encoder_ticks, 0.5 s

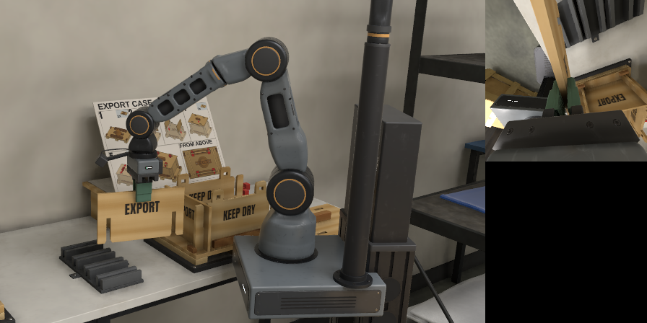R joints 15 7 119 0 53 -33, 417 -93 230, 0 0 -100, 31 -95 0, 9. Torso joints 519. Base. Camera 404 1455 748, -15 -95 -26, -99 14 5
2214,2131,3405,2050,2654,1678,9,519,0,0,2048

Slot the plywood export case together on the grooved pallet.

2367,1940,3455,2048,2796,1757,0,519,0,0,2048
